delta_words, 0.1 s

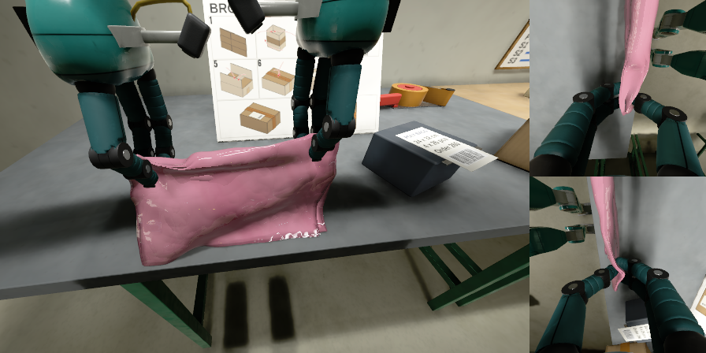R 58 111 186, 1 100 -6, -12 6 99, 0, tips 0 -8 145, 12 4 146, -12 4 146. L -126 127 169, 0 100 -6, 13 -6 -99, 0, tips 0 20 143, 12 5 144, -12 6 144. Base. Head -7 40. Camera 235, 0 65 76, 100 0 0

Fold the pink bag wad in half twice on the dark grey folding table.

R left 3 down 20 away 24 tipnear 2t500524486i500481490m500480490 L left 3 down 18 away 19 tipnear 2 tipright 1t500481492i500513492m500514492 E501500
